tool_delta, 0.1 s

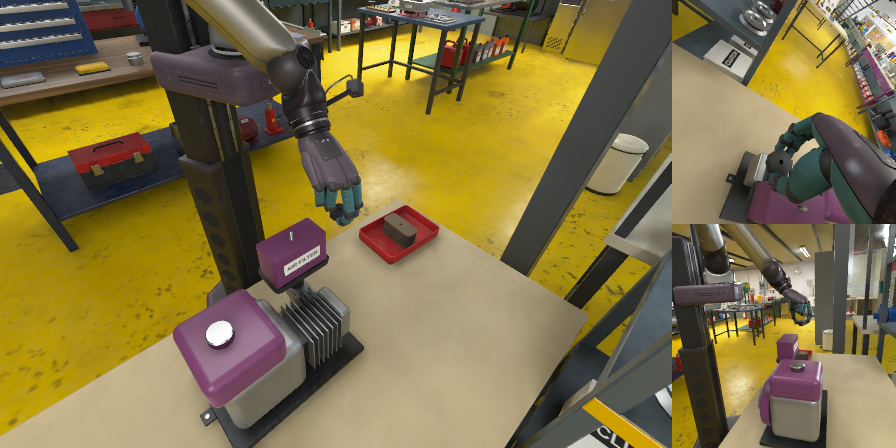R 10 364 442, 0 100 0, 54 -1 -84, 25, tips 15 25 124, 24 66 125, 6 64 125, -10 42 56, -22 42 51. Base. Camera 674, 1 67 75, 100 -1 0

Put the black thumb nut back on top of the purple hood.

R442481487500500497486t502521494i499489497m500490496r500500500l500500500
